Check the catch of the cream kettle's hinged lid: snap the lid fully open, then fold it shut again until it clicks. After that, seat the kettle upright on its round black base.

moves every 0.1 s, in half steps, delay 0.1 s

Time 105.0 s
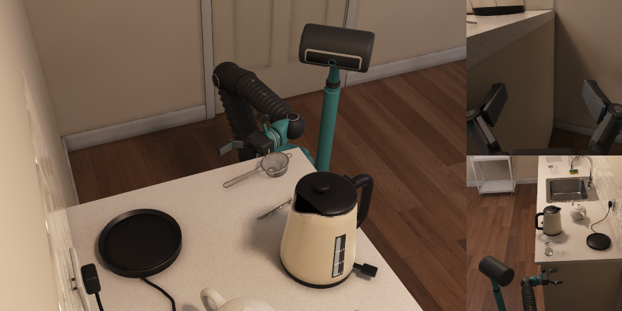C540 R499742527421507439439500579096e496747645

hold
R500494500
R500482500e500482500
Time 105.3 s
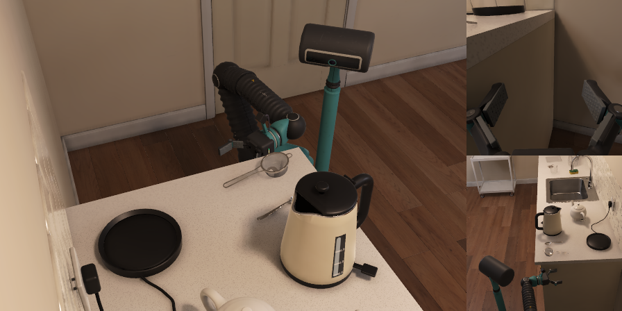C540 R499742527421507439439500579096e496747645

R500466500e500464500
R500454500e500454500
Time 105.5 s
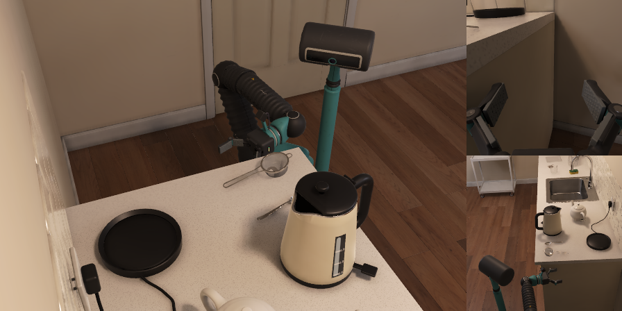C540 R499739527421507439439500579096e496746645

R500446500e500456500
R500450500e500456500
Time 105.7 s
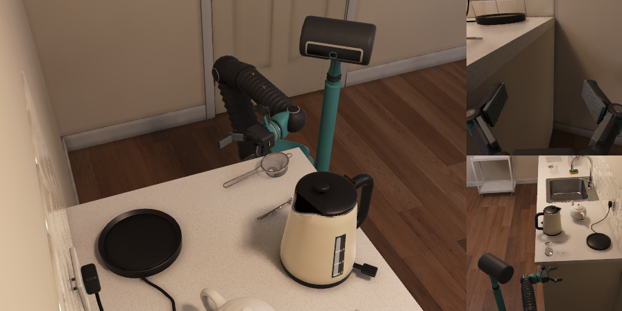C540 R499734527421507439439500579096e496741645

R500454500e500456500
R500458500e500456500
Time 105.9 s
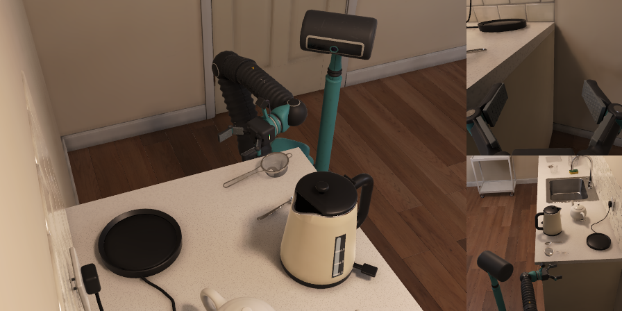C540 R499729527421507439439500579096e496736645

R500458500e500456500
R500464500e500456500
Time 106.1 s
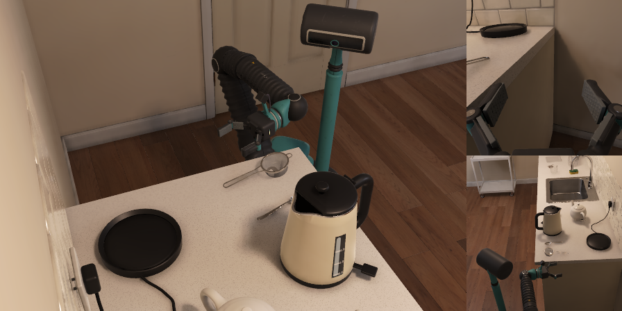C540 R499724527421507439439500579096e496731645

R500478500e500466502
hold
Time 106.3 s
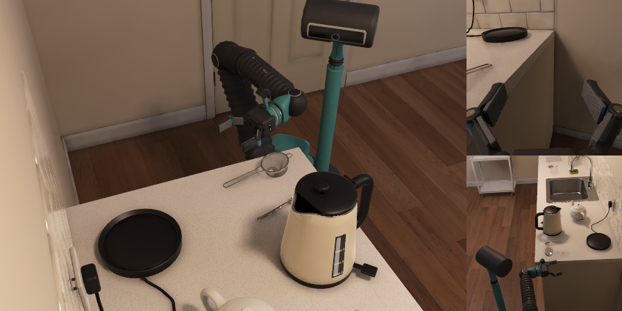C540 R499720527421507439439500579096e496725645

hold
hold
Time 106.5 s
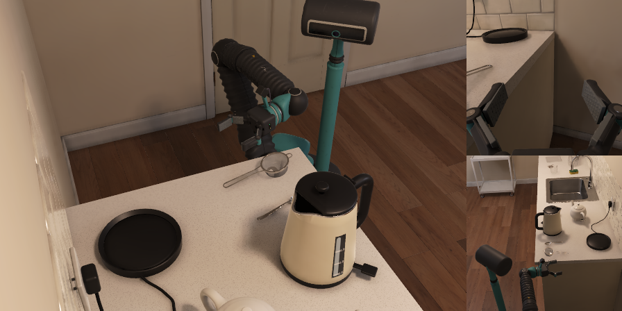C540 R499720527421507439439500579096e496725645

hold
hold
R500468500492500497462
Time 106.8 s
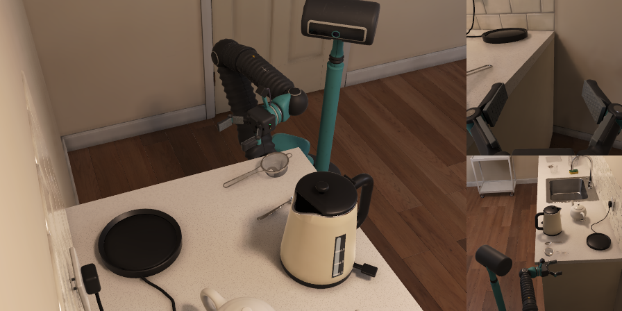C540 R499720527421507439439500579096e496725645

R500436498487500492500
R498414487492504488500
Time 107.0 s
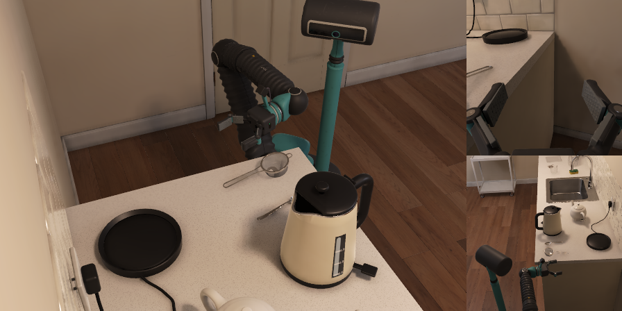C540 R499716527421506439439504579096e496724645

R497406473500510488500
R500406455506510487500
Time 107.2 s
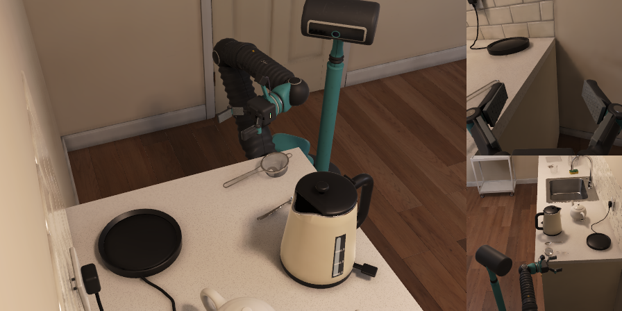C540 R499709526421508439440508580096e498723644

R504410444510508488500
R512418435510502490500
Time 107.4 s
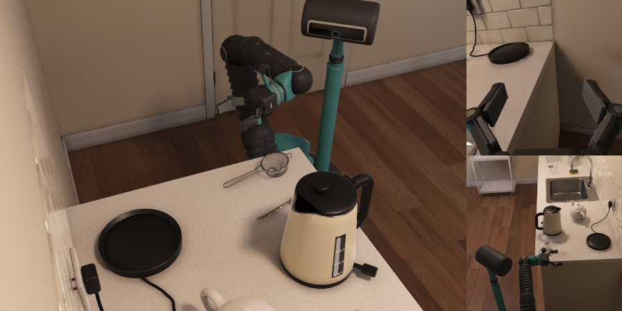C540 R498699522419514443444509582096e506717639

R521426427512496490500
R532434422514488490500
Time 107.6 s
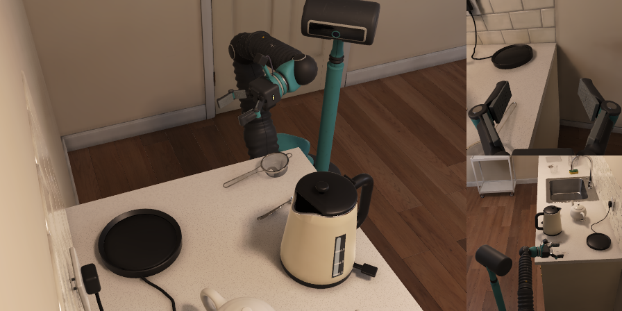C540 R500690515419520445445508583080e512712631

R543442418514482490500
R551452418514478492500
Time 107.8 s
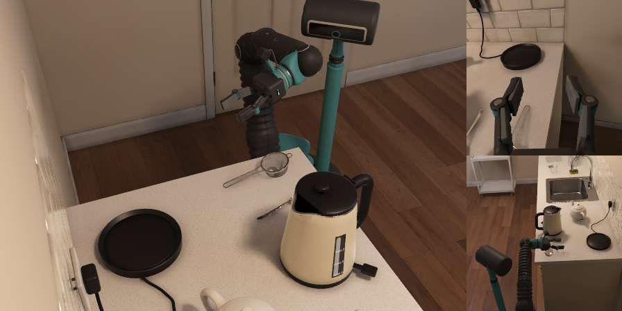C540 R504682505423528443441505581058e519705618

R558460415514476492500
R564464418513472494500
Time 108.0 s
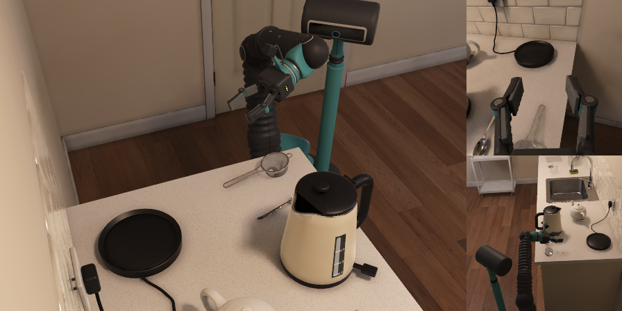C540 R510677496429533438435503576058e522703609

R567466421513470494500
R572466426511468496500
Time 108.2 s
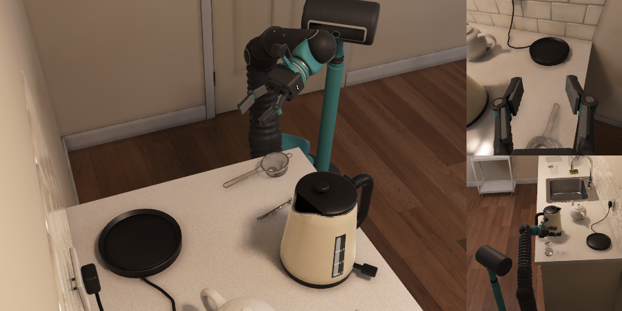C540 R517673488436539433428500569058e525701601

R576466426507466497500
R576464428505466497500
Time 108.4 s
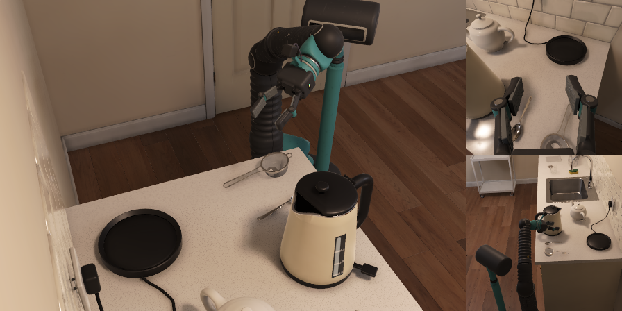C540 R522670482442542430422499563058e527701596

R574464428502468498500
R574462428500468498500
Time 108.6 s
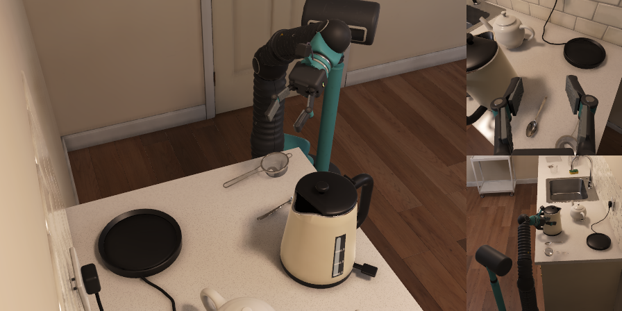C540 R533666472454545423414499551058e531700584

R570462425498470500500
R564466418494474499500
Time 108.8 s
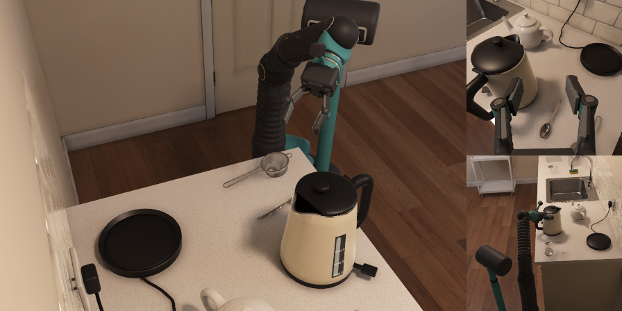C540 R538663467461545420410499543058e533701580

R554476414494478501500
R532490424
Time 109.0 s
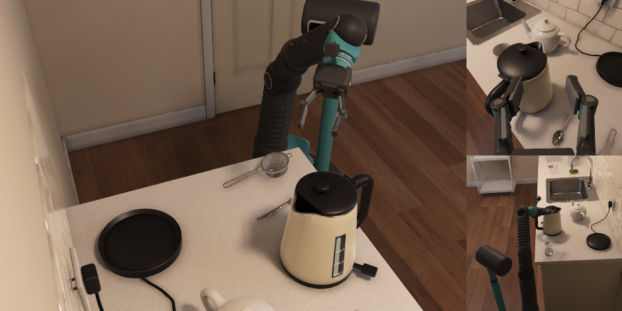C540 R547658456470544415406500533058e539703564

R511504439
R498508465
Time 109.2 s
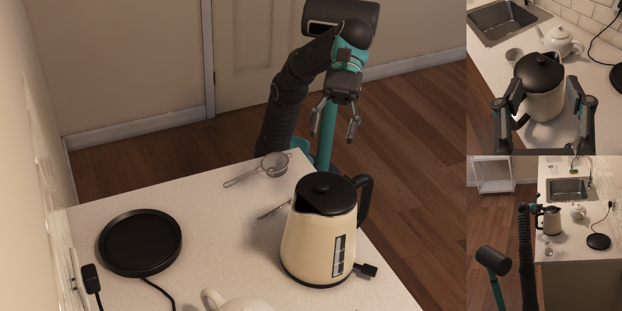C540 R550658450473543414405500530058e541705560

hold
R500498500
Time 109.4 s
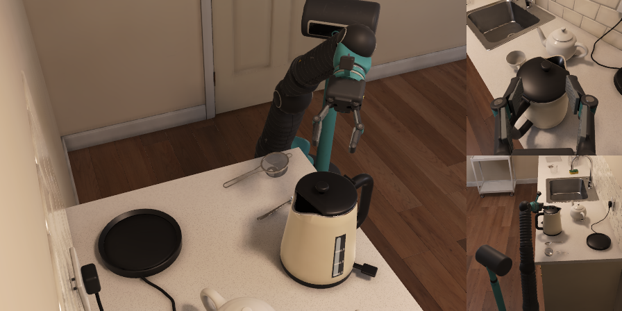C540 R550659446473543414405500530058e542706556

hold
hold
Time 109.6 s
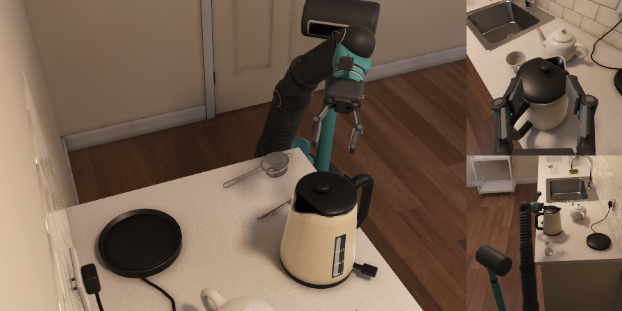C540 R550658446473542414405500530058e542706556

R489514480500500500488
R481528456
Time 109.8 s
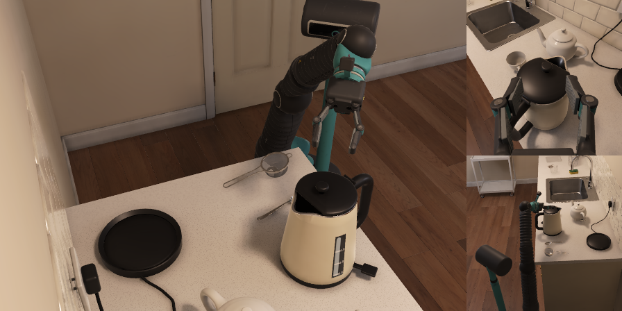C540 R550659446473542414405500530058e542706556

R476540439
R478538439
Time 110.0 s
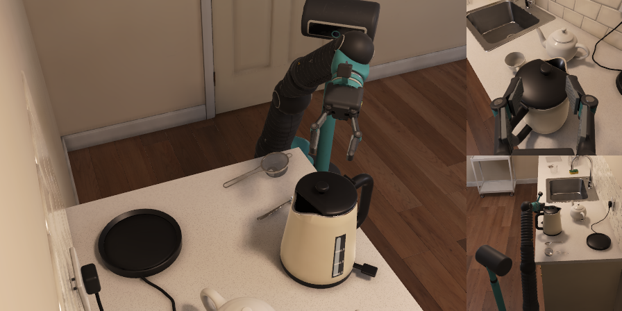C540 R548661441473543414405500530058e542706554

R479534447498500500500
R485526459
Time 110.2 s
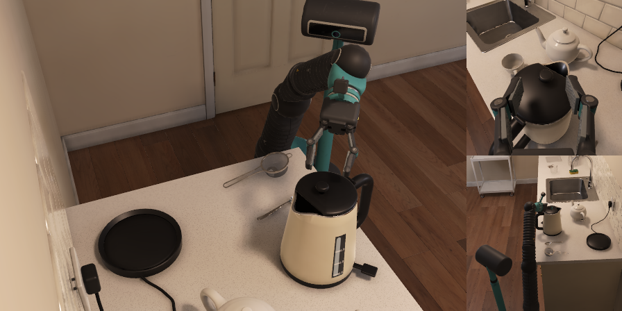C540 R546666435473543414405500530058e541707552

R492514478
hold
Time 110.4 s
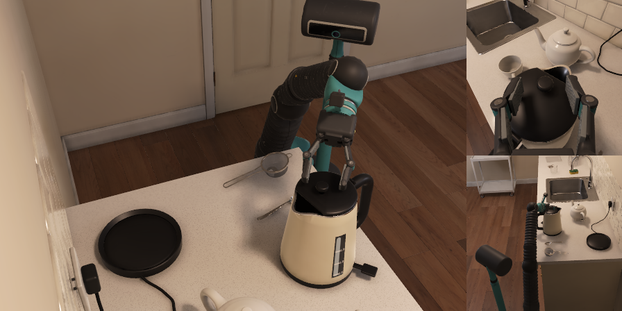C540 R544669430473542413405500530057e540708550

hold
R500498502500500500472
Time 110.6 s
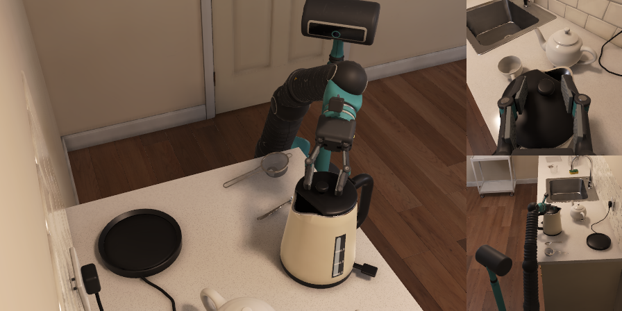C540 R544669429473542413405500530046e540708550

hold
hold
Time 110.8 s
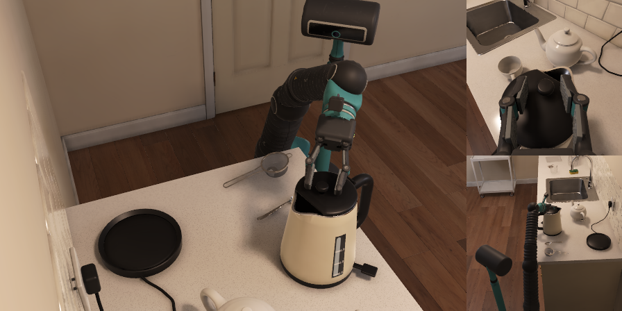C540 R544669429473542413405500530038e540708550

hold
R500500500
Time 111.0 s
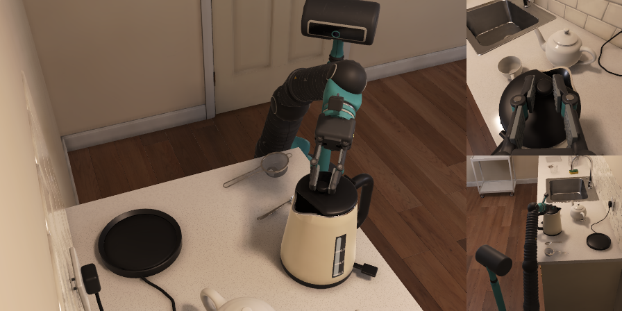C540 R544669429473542413405500530023e540708550

R500500500500500500494
hold
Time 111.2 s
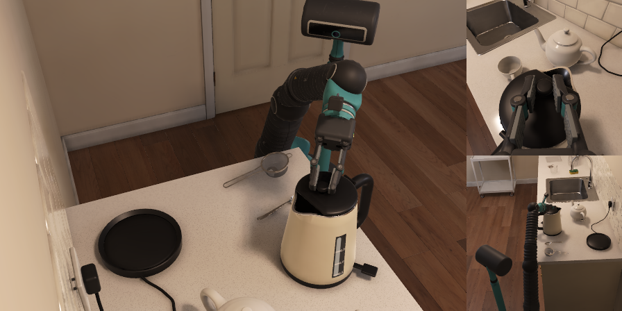C540 R544669429473542413405500530023e540708550

hold
R502494500501500506500
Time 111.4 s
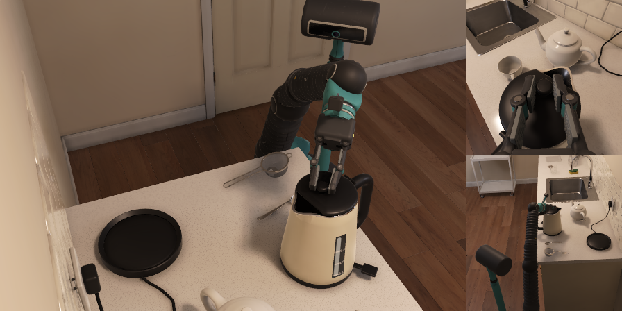C540 R544669429473542413405500530023e540708550

R506486503499500514500
R511476506500502524500
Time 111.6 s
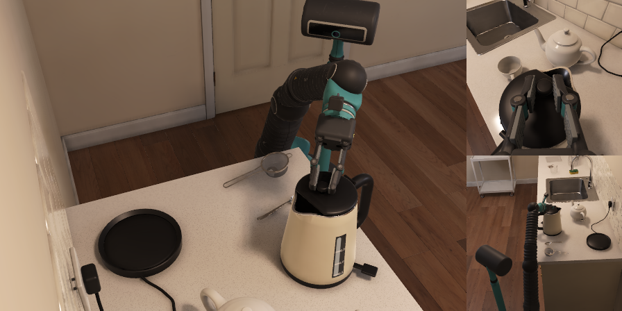C540 R544669429472542414405499530023e541708549

R517470509500504533500
R522468512500506536500
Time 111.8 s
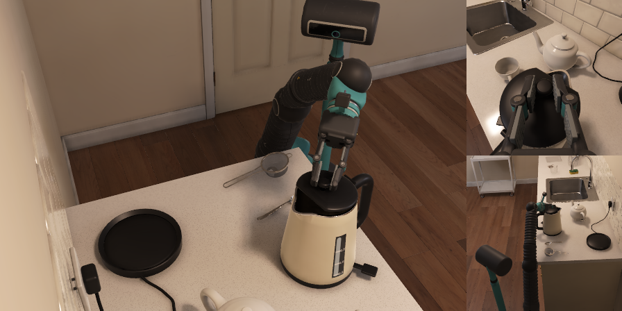C540 R545666430468539414405491531023e542709548

R526468515499508538500
R529472517500510536500
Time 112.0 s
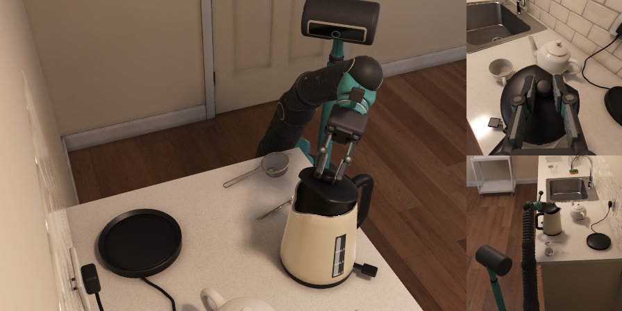C540 R547663431461534414408478533023e545710546

R531476520498512536500
R533482520496514536500
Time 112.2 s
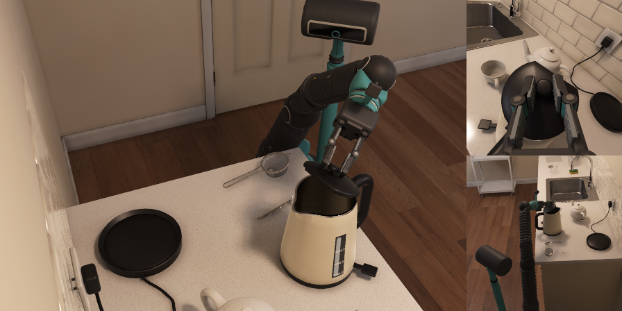C540 R549660433454528416413466536023e549711545

R533486522494516533500
R535490522494518531500
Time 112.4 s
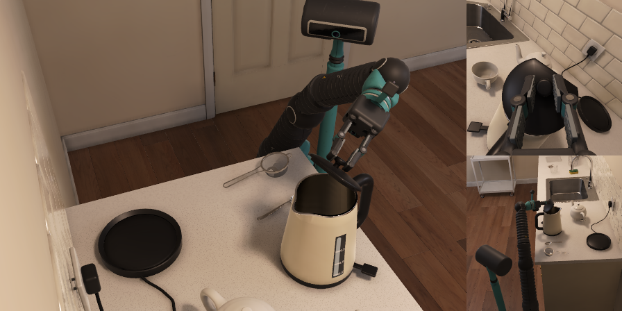C540 R553658435446520418421455541023e551711546

R537494523492520531500
R537500523490520531500
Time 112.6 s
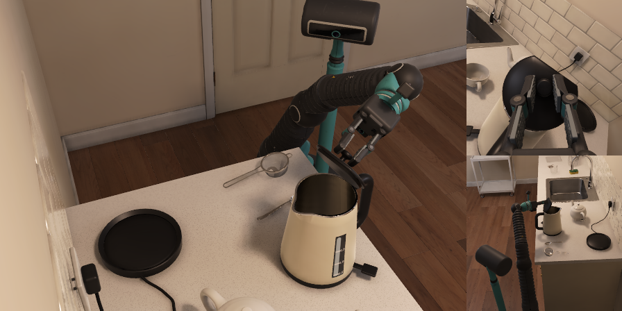C540 R556656437439511421429448548023e554711547

R535504522489520526500
R523504516493514519500
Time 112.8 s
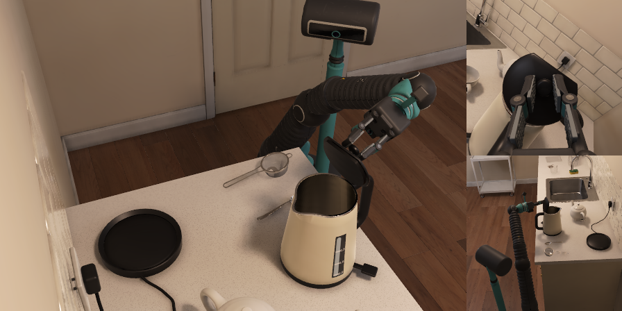C540 R561656440431498427442441556023e556711549

R513504508494508509512
R503502505497504504500
